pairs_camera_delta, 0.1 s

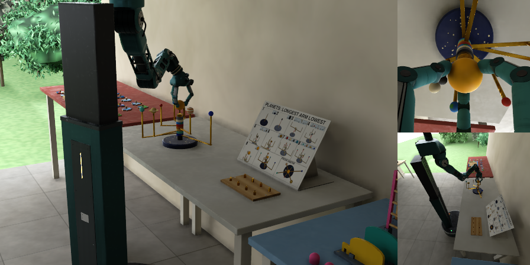R -93 -144 2505, 0 96 28, -99 4 -15, 41, tips 0 -27 152, 26 15 151, -25 15 152. Base. Camera 769, 0 -96 -28

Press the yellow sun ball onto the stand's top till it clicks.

position x=-1 y=+8 z=+3 rotation rx=+0.0 ry=+0.0 rz=+0.1 grip=-15 thumb thumb_x=+0 thumb_y=+19 thumb_z=-8 index index_x=-27 index_y=-13 index_z=-14 middle middle_x=+28 middle_y=-12 middle_z=-15 | base forward=+0 left=+0 turn_left=+0.0
